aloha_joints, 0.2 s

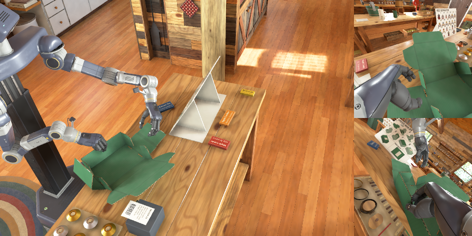R joints 18 -2 -42 114 1 -59 -3, 446 -20 56, 26 13 -96, 86 42 30, 0, tips 24 42 124, 21 56 125, 4 49 120, -10 40 66, -22 39 59. L joints 26 62 -47 52 77 -73 2, 635 111 130, -30 -53 -80, -93 34 12, 54, tips 15 -13 124, 24 -81 125, 6 -82 125, -10 -40 66, -22 -39 60. Torso joints 564. Base. Camera 1314 -792 1169, -36 66 -66, 91 41 -9
[0.451, 1.080, -0.829, 0.910, 1.348, -1.267, 0.042, 0.56, 0.015, -0.013, 0.124, 0.024, -0.081, 0.125, 0.006, -0.082, 0.125, -0.010, -0.040, 0.066, -0.022, -0.039, 0.060, 0.312, -0.034, -0.730, 1.998, 0.022, -1.024, -0.048, 0.00, 0.024, 0.042, 0.124, 0.021, 0.056, 0.125, 0.004, 0.049, 0.120, -0.010, 0.040, 0.066, -0.022, 0.039, 0.059, 0.564, 0.000, 0.000, 0.000]

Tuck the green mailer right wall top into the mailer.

[0.366, 1.171, -0.880, 0.814, 1.294, -1.285, -0.099, 0.56, 0.015, -0.013, 0.124, 0.024, -0.082, 0.125, 0.006, -0.082, 0.125, -0.010, -0.040, 0.066, -0.022, -0.039, 0.060, 0.312, -0.033, -0.729, 1.997, 0.026, -1.025, -0.052, 0.00, 0.018, 0.059, 0.117, 0.020, 0.043, 0.119, 0.004, 0.049, 0.121, -0.010, 0.040, 0.067, -0.021, 0.039, 0.060, 0.564, 0.000, 0.000, 0.000]
